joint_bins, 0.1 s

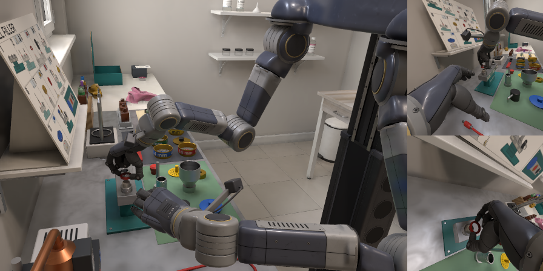R joints -1 28 -23 85 -22 -93 58, 550 -158 149, 0 -1 -100, 77 -64 0, 18, tips 17 22 106, 18 64 108, 6 45 64, -10 42 57, -21 41 52. L joints 60 38 -83 83 104 -53 -43, 471 46 175, -13 -66 -74, -67 61 -42, 96, tips 15 12 123, 21 -106 124, 4 -106 125, -12 -107 122, -28 -104 102. Torso joints 648. Base. Camera 582 624 619, -28 -87 -40, -96 29 5

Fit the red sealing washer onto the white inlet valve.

128 128 128 127 129 128 128 6 128 128 128 128 128 128 128 128 128 128 128 128 128 128 128 128 128 128 128 128 128 128 255 128 128 128 128 128 128 128 128 128 128 128 128 128 128 128 128 128 128 128
